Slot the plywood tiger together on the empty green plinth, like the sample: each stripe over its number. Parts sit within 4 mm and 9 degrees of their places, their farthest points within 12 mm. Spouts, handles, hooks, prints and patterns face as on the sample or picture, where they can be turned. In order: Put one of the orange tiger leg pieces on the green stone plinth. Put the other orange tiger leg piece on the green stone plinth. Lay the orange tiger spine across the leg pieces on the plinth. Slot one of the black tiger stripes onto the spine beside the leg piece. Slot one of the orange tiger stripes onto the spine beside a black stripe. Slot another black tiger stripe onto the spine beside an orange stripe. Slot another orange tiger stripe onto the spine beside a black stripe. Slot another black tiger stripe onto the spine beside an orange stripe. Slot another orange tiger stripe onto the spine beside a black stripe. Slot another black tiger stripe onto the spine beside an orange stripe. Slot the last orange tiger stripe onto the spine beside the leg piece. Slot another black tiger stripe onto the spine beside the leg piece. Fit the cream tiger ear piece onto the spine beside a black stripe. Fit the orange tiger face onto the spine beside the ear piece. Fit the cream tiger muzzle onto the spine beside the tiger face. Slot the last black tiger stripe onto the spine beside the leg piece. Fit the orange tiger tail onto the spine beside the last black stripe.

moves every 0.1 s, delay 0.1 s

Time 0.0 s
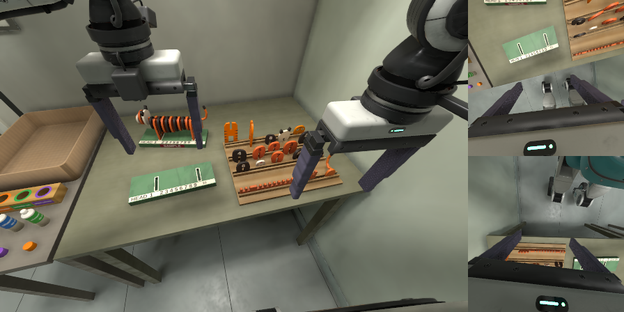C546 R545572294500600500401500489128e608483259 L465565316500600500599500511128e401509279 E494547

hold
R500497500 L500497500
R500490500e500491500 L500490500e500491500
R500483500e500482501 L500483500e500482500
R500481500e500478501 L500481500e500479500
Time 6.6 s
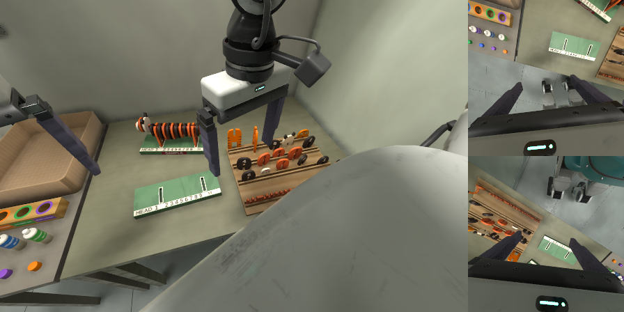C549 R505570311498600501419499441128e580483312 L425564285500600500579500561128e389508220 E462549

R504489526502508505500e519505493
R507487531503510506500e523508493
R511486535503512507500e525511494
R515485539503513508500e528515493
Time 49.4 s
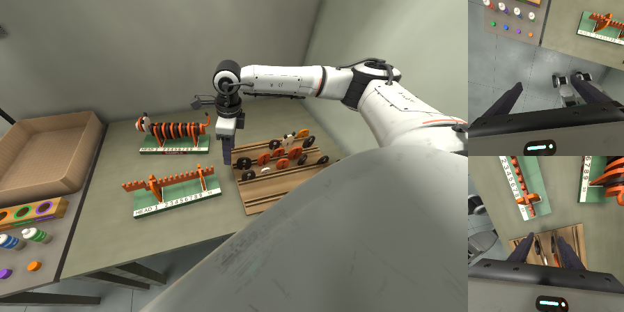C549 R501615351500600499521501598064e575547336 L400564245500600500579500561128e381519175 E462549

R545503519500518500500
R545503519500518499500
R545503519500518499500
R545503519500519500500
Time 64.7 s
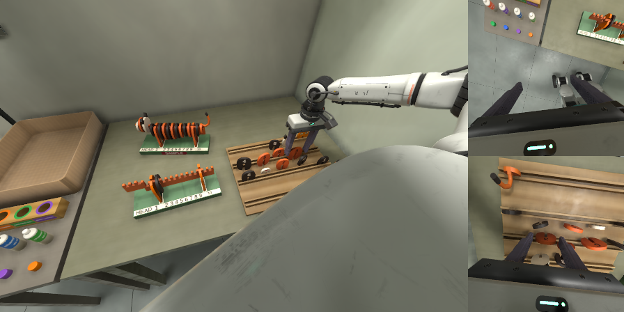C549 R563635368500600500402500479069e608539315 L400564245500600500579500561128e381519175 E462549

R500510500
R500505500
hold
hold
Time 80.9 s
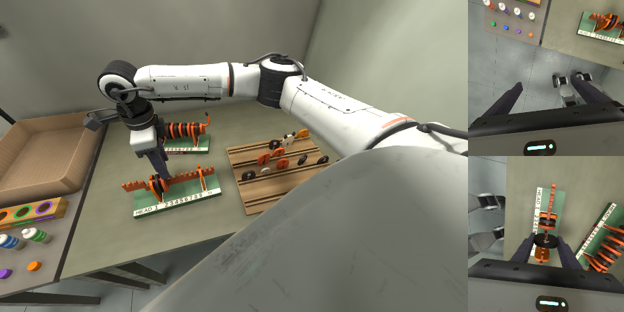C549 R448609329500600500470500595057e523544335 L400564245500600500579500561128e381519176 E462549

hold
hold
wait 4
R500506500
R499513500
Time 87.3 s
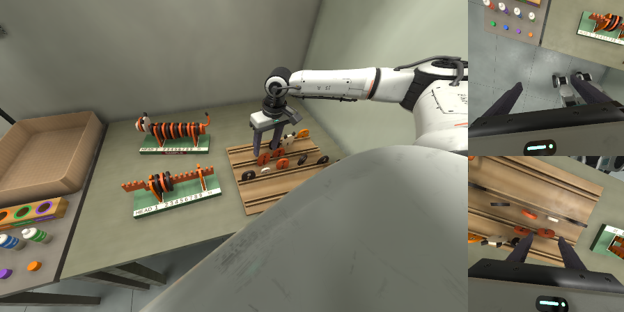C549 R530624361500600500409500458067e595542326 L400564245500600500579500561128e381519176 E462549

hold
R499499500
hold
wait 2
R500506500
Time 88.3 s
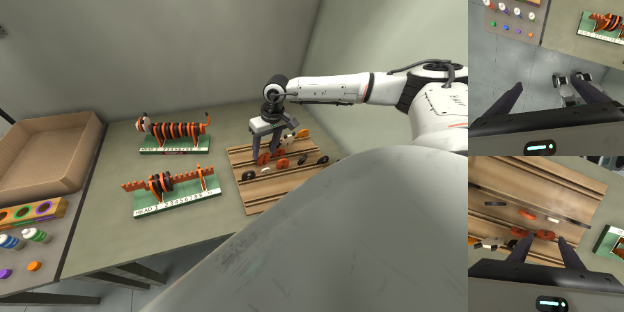C549 R530631361500600499409500458067e593544327 L400564245500600500579500561128e381519175 E462549

R500521500
R500515501
R500510500
hold
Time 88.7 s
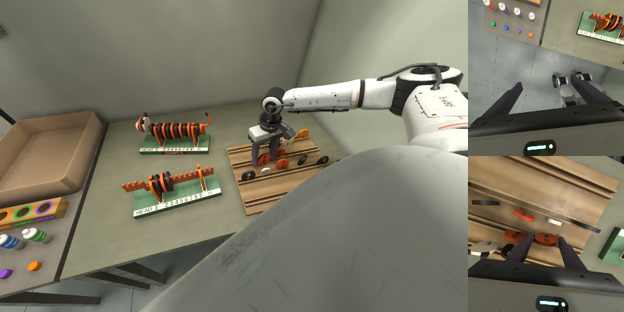C549 R529639361500600500409500458067e592545328 L400564245500600500579500561128e381519175 E462549

R500501500
R500500500500500500460
R500500500500500500460
R500500500500500500460
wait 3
R500500500500500500460
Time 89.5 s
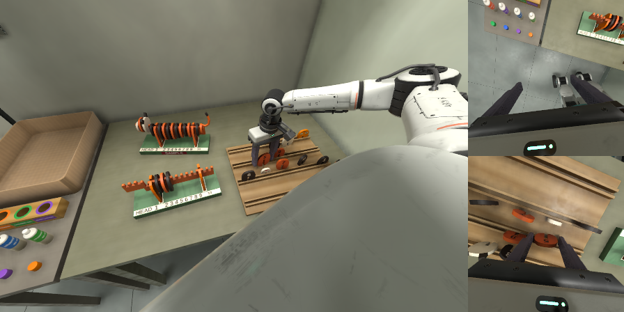C549 R529639361500600500409500458065e592546328 L400564245500600500579500561128e381519175 E462549

R500500500500500500490
R500500500500500500490
R500500500500500500490
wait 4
R500493500
R500486500
R496478499500501500500
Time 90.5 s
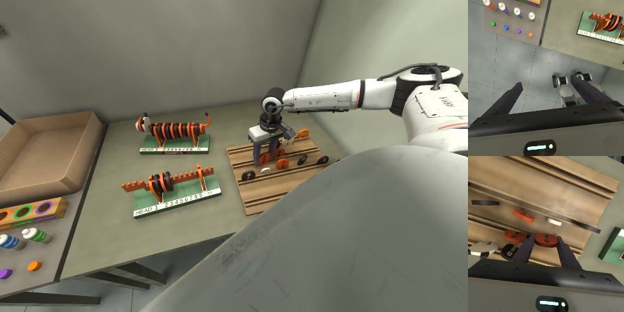C549 R529637361500600500409500458055e592545328 L400564245500600500579500561128e381519175 E462549

R491473496500503500500
R482472493500508500500
R474475489500513500500
R472481488500516499500
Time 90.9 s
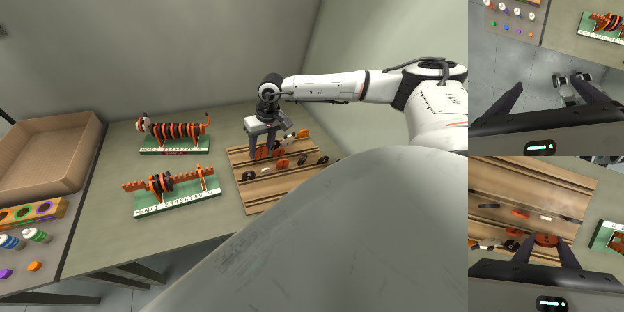C549 R523625359499600500406500467055e592543328 L400564245500600500579500561128e381519176 E462549

R474486490500518500500
R476490490499518500500
R476491490499518500500
R475491491500518501500
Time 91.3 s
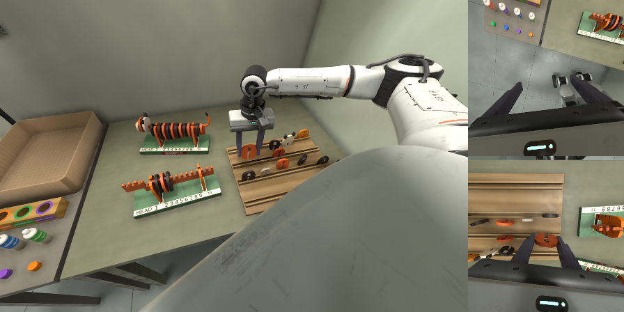C549 R511619354500600500400500497055e582544333 L400564245500600500579500561128e381519175 E462549

R476492491500518501500
R476493490500517500500
R476493490500517500500
R475493490500518500500
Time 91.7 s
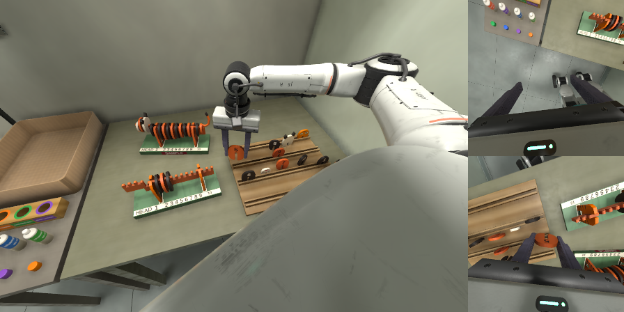C549 R500615349500600500403500523055e574544336 L400564245500600500579500561128e381519175 E462549

R476493491500518500500e479497506
R476493491500518501500
R475493490500518501500
R476494490500518500500
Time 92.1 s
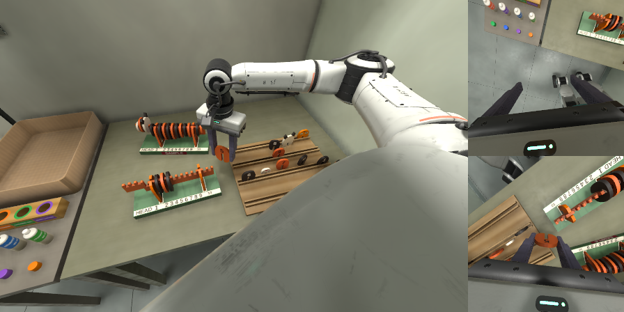C549 R490613346499600500411500547055e567544338 L400564245500600500579500561128e381519176 E462549

R476493491500518500500
R476493491500518500500
R475493490500517500500
R476493490501517501500
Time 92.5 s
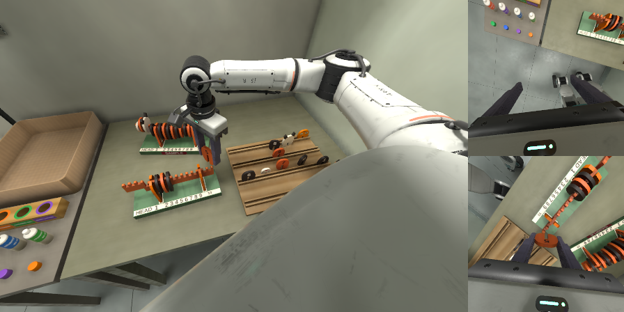C549 R478609341500600500430500571055e553544340 L400564245500600500579500561128e381519175 E462549

R476493490501518501500
R476494490500518500500
R474494490500517500500
R470495489500517501500
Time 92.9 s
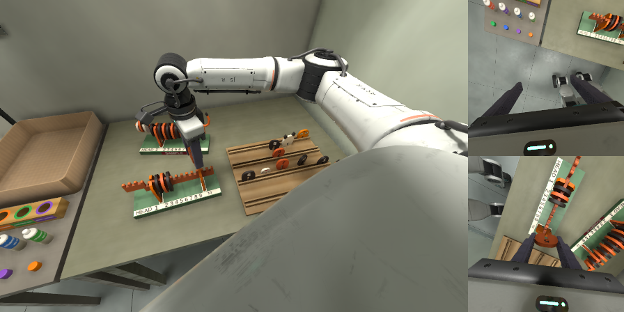C549 R467607336500600500452500588055e542543339 L400564245500600500579500561128e381519175 E462549

R468496487500516501500
R470501488500512500500
R475506490500507500500
R484509493500503501500
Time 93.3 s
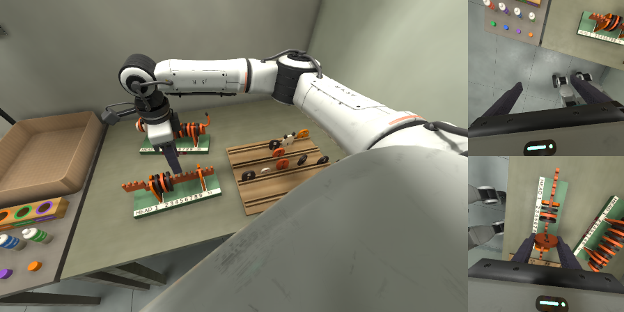C549 R454607331500600500469500595055e529544337 L400564245500600500579500561128e381519176 E462549

R493510497501501501500
R498507499
R499502500500500500500
hold
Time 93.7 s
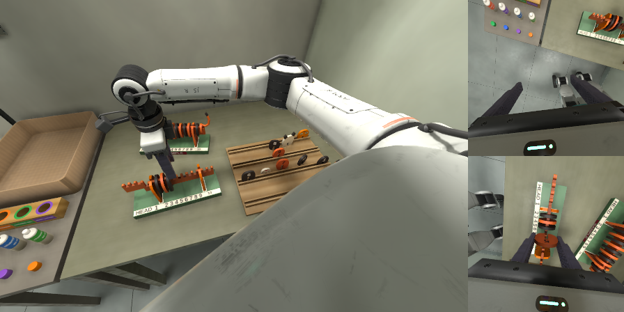C549 R452610330500600501470499595055e527545336 L400564245500600500579500561128e381519175 E462549

hold
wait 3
R500506500
R500513500
R500518500
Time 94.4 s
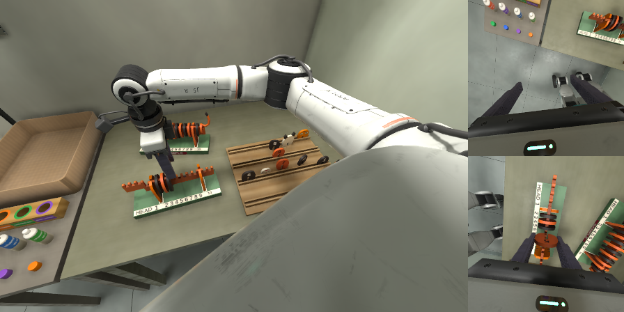C549 R452611331500600501470499595055e527546336 L400564245500600500579500561128e381519175 E462549

R500521500
R500522500
R500523499
R500524499
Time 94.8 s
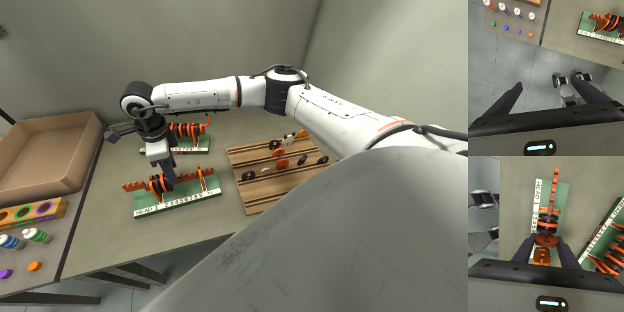C549 R452619331499600501470499595055e527550335 L400564245500600500579500561128e380519176 E462549

R501524500
R501520500
R501515500
R501510500
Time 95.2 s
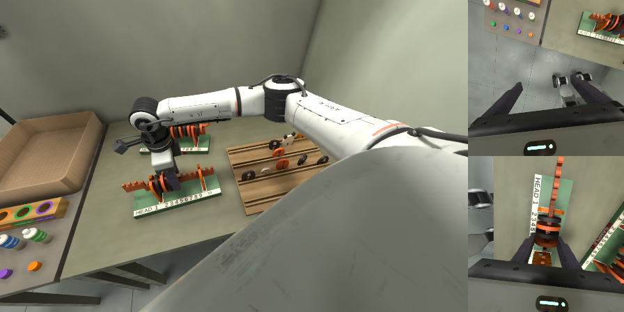C549 R452628331499600501470499595055e527554334 L400564245500600500579500561128e381519176 E462549

hold
R501504500500500500500
hold
R501504500500500500510
R501502500
R501500500
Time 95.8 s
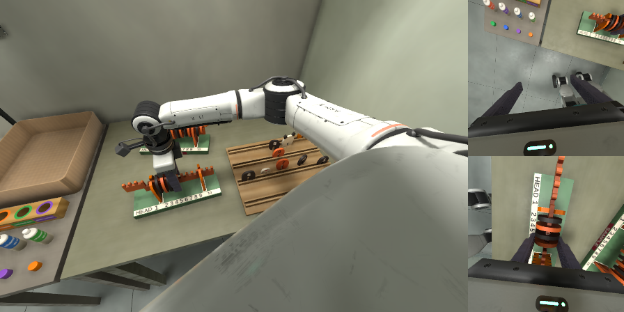C549 R452629331499600501470498595055e527554335 L400564245500600500579500561128e381519176 E462549

hold
hold
hold
hold
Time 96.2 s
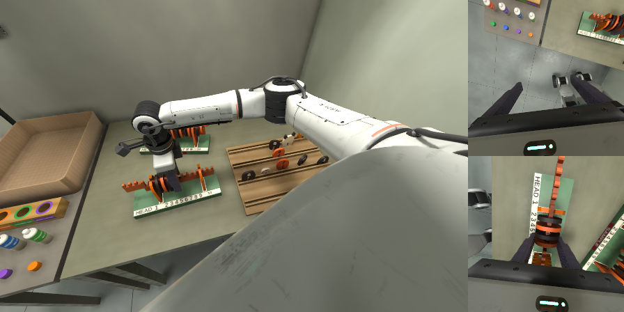C549 R452629331499600501470499595058e527554335 L400564245500600500579500561128e381519175 E462549

hold
hold
R500492501
R500484501
R500474500
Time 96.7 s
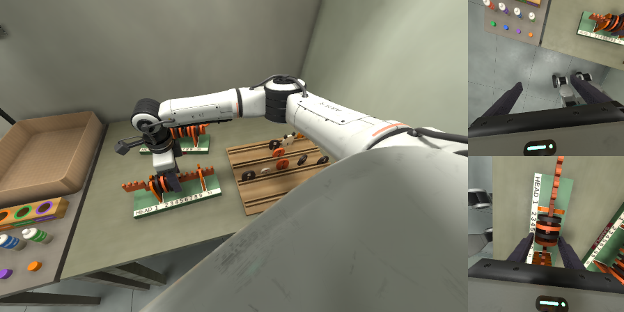C549 R452625331499600501470498595065e528552335 L400564245500600500579500561128e381519175 E462549

R501468499500500499497
R503471500
R508478501500498500500
R519487504500492500500
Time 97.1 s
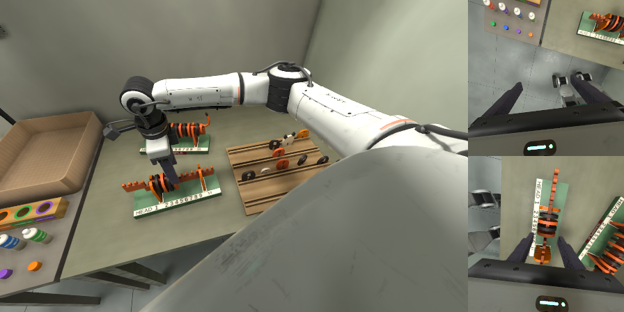C549 R454613331499600502469498595062e530547337 L400564245500600500579500561128e381519176 E462549

R528493505499487500500
R529498505499484500500
R525501505500482499500
R523503504500482499500
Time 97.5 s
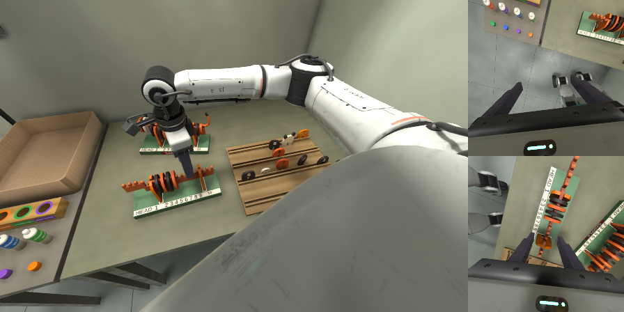C549 R466611333499600501447498585062e541546339 L400564245500600500579500561128e381519175 E462549

R523503504499482499500
R523503504499481499500
R522503504500481500500
R522503504500482500500
